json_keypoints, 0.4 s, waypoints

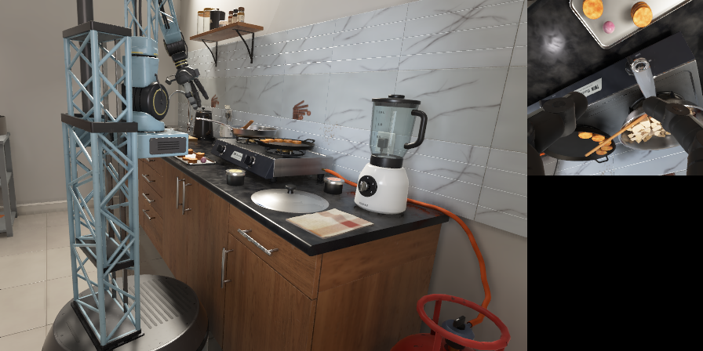R 426 232 1112, 32 -21 -92, 71 70 9, 57, tips 0 -41 175, 30 125 157, 0 39 178, -30 125 157. Base. Camera -464 -1168 1157, 68 69 -23, 72 -69 7
{"arm": {"points": [387.8, 257.1, 1222.7, 398.9, 205.4, 1108.3, 453.4, 259.5, 1115.2], "thumb": [0.0, -40.9, 175.3], "index": [30.3, 125.0, 156.6], "middle": [0.0, 39.5, 177.6], "ring": [-30.3, 124.7, 156.7]}, "base": [0.0, 0.0, 0.000]}

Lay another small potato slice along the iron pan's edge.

{"arm": {"points": [359.5, 337.2, 1135.1, 386.9, 274.8, 1029.1, 432.9, 336.9, 1032.6], "thumb": [0.0, -40.4, 175.3], "index": [30.3, 125.2, 156.1], "middle": [0.0, 39.8, 177.6], "ring": [-30.3, 124.4, 157.4]}}
